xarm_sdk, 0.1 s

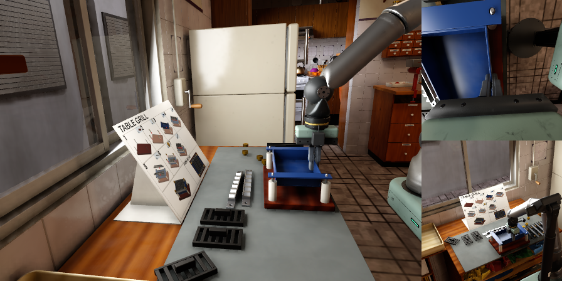R 407 59 87, 0 -1 -100, -100 0 0, 3. Base. Camera 568 865 410, 17 -94 -29, -98 -17 -5
arm.set_servo_cartesian([407.2, 59.1, 87.3, -180.0, -0.3, -90.1])
arm.set_gripper_position(22)
base.move(0.0, 0.0, 0.0)

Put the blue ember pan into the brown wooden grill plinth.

arm.set_servo_cartesian([407.0, 59.1, 80.3, -179.4, -0.3, -90.1])
arm.set_gripper_position(0)
base.move(-0.2, 0.0, 0.0)
